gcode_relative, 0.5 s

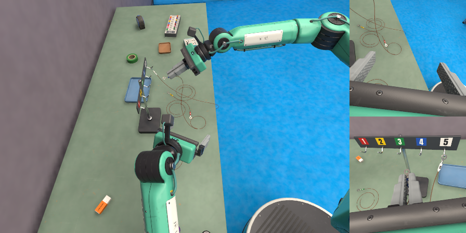R 780 111 234, 40 80 -46, 89 -45 0, 5. L 561 241 224, 29 -80 -53, -94 -35 1, 110. Camera 284 502 816, 47 -37 -80, -68 -73 -7

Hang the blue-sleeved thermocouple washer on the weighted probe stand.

T1 G91 G1 X28.6 Y14.9 Z10.1 A0.6 B-0.3 C-5.8 S0.3
T2 G91 G1 X0.1 Y0.4 Z-0.2
